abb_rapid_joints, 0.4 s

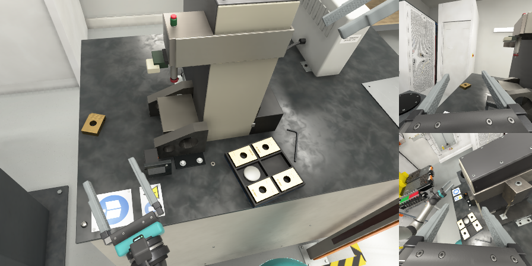R joints 74 18 -43 100 -89 82 16, 397 110 370, 3 79 -62, 87 -32 -37, 80. L joints -25 9 51 101 -48 29 -94, 305 521 142, 94 31 16, 29 -94 18, 80. Torso joints 401. Camera 55 441 623, 54 -18 -82, -22 -97 7
T_ROB_R: MoveAbsJ [73.6,17.8,-43.0,99.9,-88.5,82.3,15.6], vmax, fine, tool0;
T_ROB_R: g_MoveTo 80.0;
T_ROB_L: MoveAbsJ [-25.3,8.9,51.2,101.2,-48.2,29.0,-94.1], vmax, fine, tool0;
T_ROB_L: g_MoveTo 79.6;
Set_torso [400.6];

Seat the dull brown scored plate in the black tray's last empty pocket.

T_ROB_R: MoveAbsJ [73.6,17.8,-43.0,99.8,-88.5,82.3,15.5], vmax, fine, tool0;
T_ROB_L: MoveAbsJ [-22.7,28.4,30.5,100.3,-51.2,-10.6,-82.8], vmax, fine, tool0;
